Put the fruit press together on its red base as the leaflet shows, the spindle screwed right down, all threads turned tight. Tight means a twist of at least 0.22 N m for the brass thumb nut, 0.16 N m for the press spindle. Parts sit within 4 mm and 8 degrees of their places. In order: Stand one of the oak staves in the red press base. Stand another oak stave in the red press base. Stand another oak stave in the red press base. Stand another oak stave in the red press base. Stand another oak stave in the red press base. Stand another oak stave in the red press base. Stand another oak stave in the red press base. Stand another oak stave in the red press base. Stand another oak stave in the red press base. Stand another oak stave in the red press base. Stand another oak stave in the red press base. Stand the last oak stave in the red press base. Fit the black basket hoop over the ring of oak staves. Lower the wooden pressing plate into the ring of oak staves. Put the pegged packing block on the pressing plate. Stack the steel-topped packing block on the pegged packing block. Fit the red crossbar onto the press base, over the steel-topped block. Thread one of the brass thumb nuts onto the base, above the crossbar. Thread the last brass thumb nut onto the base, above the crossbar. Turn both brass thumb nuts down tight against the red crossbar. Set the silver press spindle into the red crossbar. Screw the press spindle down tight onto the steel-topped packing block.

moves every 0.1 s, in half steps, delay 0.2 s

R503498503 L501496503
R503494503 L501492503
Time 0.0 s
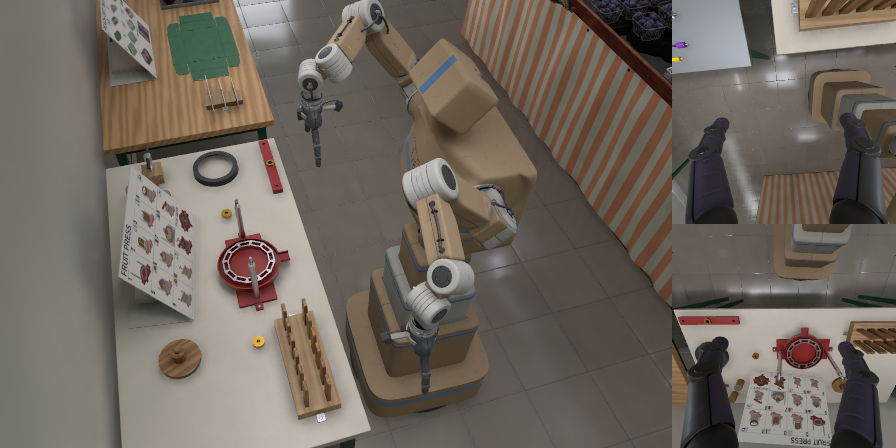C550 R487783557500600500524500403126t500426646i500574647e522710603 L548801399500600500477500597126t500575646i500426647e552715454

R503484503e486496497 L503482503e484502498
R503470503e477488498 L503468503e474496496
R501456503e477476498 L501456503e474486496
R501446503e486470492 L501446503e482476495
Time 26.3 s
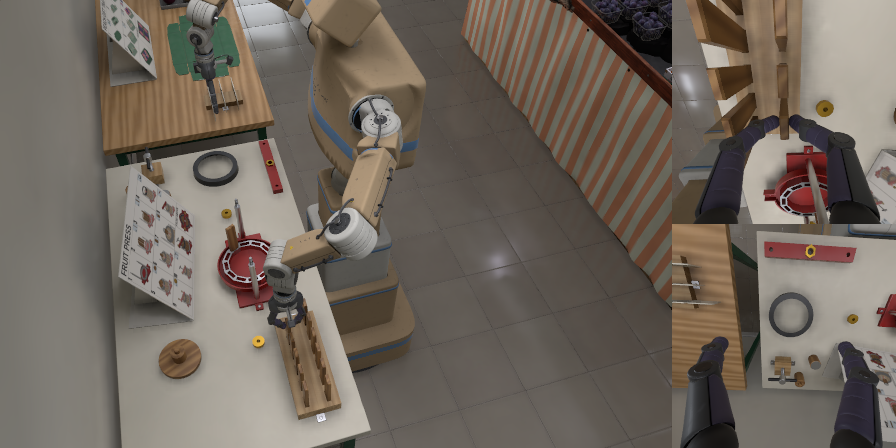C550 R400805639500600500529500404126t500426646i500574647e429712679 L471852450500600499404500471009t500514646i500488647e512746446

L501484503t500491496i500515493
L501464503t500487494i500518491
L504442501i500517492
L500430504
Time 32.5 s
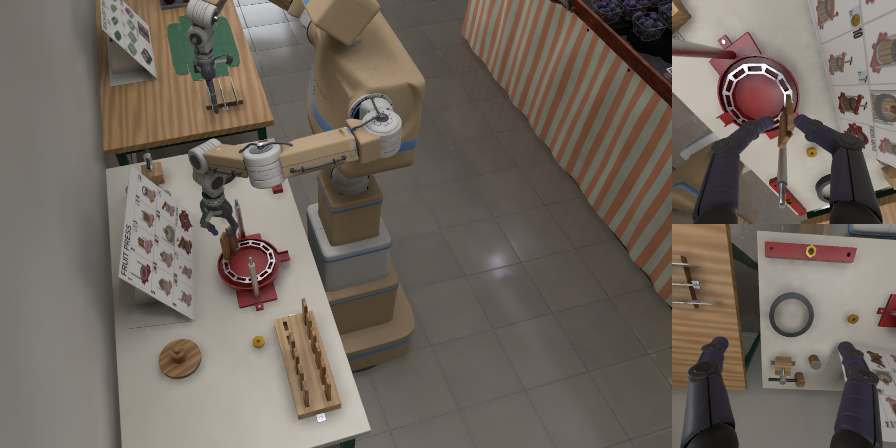C550 R400806640500600500529500404126t500426646i500574647e429712679 L420835514500600499402500520023t500520645i500480646e463742492

L531508396500484500500
L532508399500486500500
L540508402500486500500
L547508404500484500500
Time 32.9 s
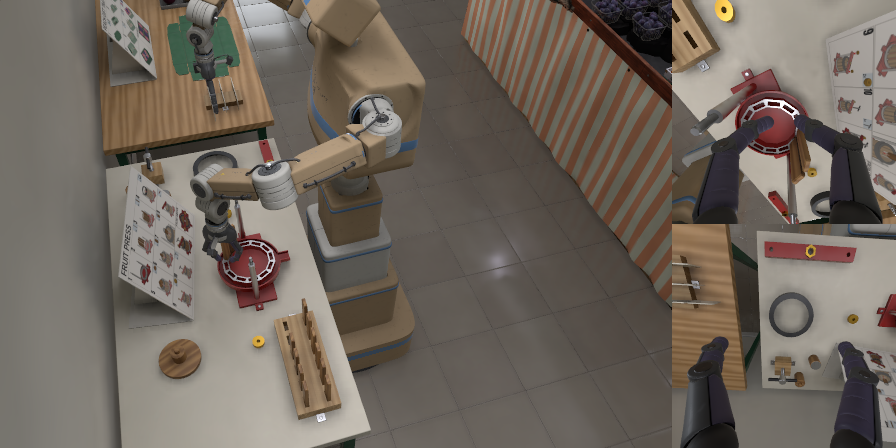C550 R400805639500600500529500404126t500426646i500574647e429712680 L425837492500600499400500509023t500520645i500480646e470742476

L557508406500484500500
L561508412500484500500
L570508417500484500500e558496449
L576506424500484500500
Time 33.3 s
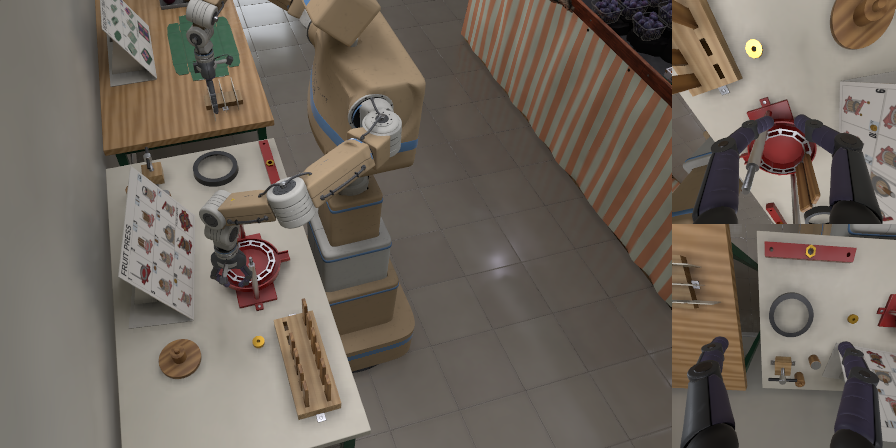C550 R400805639500600500529500404126t500426646i500574647e429712680 L434839472500600500400500498023t500520645i500480646e481742463

L581506432500484500500
L586508436500484500500
L589508440500486500500
L589506442500486500500
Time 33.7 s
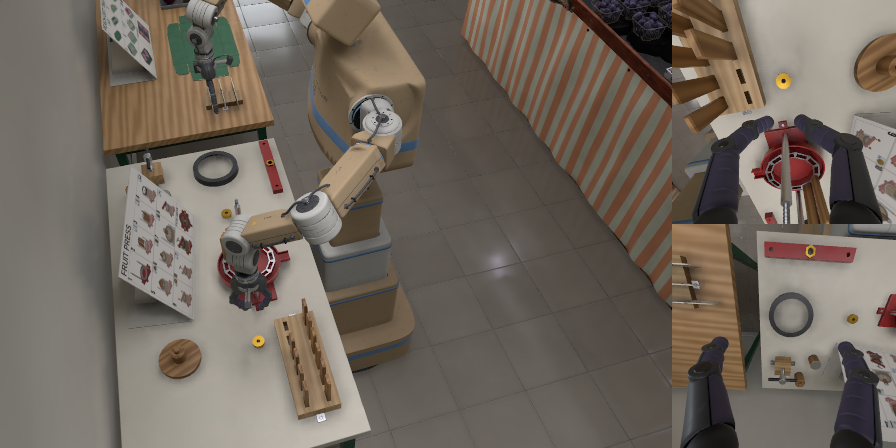C550 R400805639500600500529500404126t500426646i500574647e429712680 L447841457500600500401500488023t500520645i500480646e495742452

L579504449498486499500
L568504455498488499500
L551502468500492500500
L536502479500494500500
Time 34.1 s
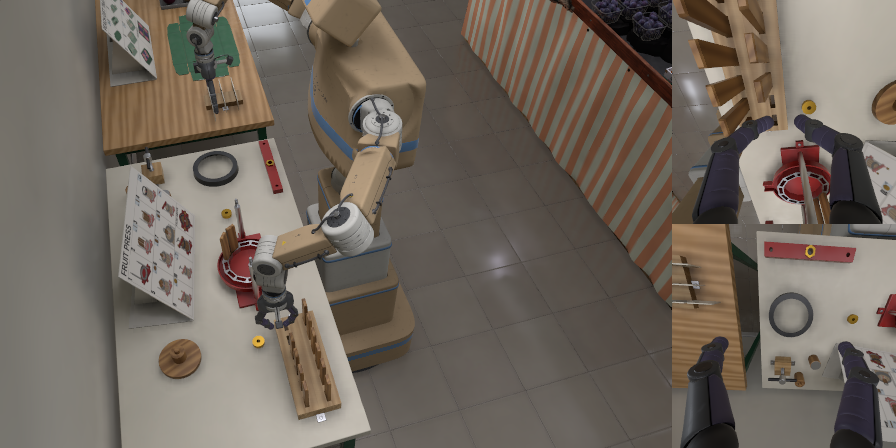C550 R400805639500600500529500404126t500426646i500574647e429712679 L467843443500600500403500476023t500520645i500480646e512742445

L518500492
hold
hold
hold
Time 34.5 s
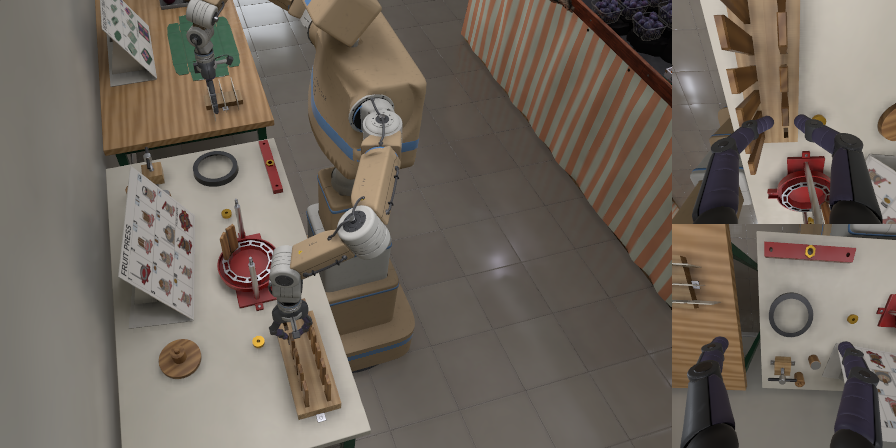C550 R400805639500600500529500404126t500426646i500574647e429712679 L475844438500600500404500471023t500520645i500480646e519742444

hold
L500496504
L498496506
hold
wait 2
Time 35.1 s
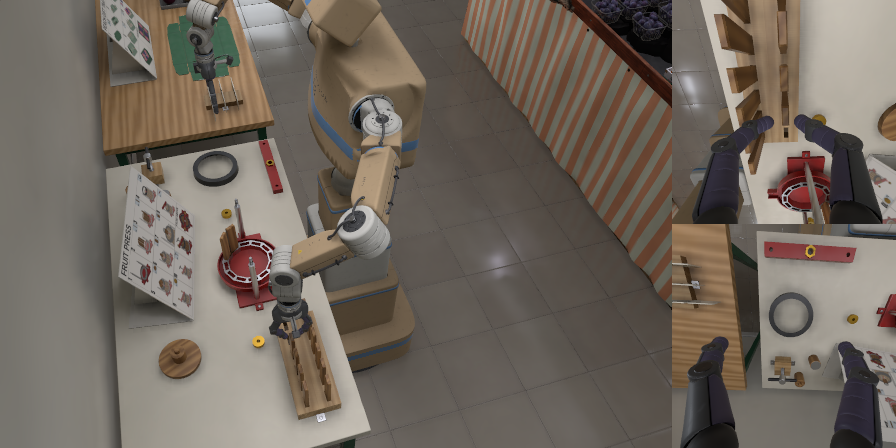C550 R400805639500600500529500404126t500426646i500574647e429712679 L475844438500600500404500471023t500520645i500480646e519742444

L503518503
L503538503t500497500i500504500
L501538503
L502524501500500500500t500497501i500504501
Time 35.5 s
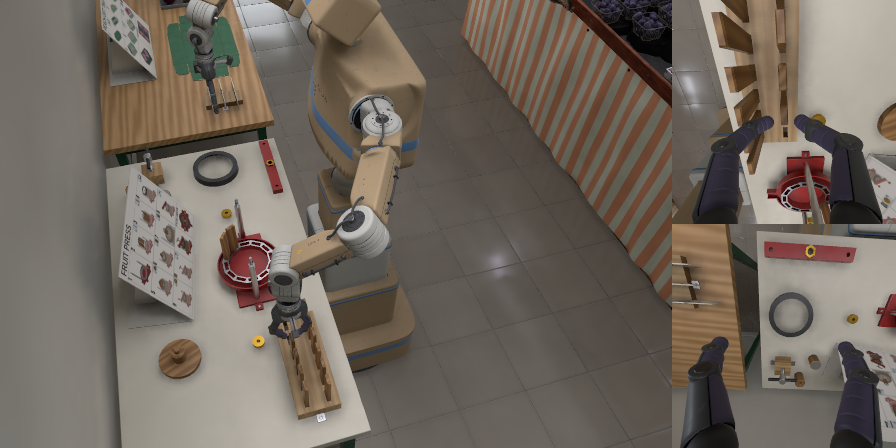C550 R400805639500600500529500404126t500426646i500574647e429712679 L474845439500600500404500471023t500520645i500480646e518742444

L501512503t500497500i500504500
Lt500496500i500505500
L501498503t500495500i500506500
L502498501i500505500
